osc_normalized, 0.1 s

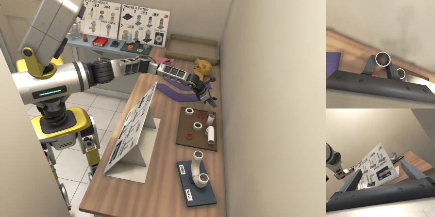R 216 -59 136, 46 85 26, 85 -34 -41, 110. L 217 798 115, 34 63 -70, 88 -47 1, 31. Base. Camera 878 -15 923, -61 43 -67, 50 86 10

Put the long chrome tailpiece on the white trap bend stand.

[0.000, 0.000, 0.000, 0.000, 0.000, 0.000, -1.00, -0.002, -0.003, 0.062, 0.000, 0.000, 0.000, 0.62, 0.000, 0.000, 0.000]
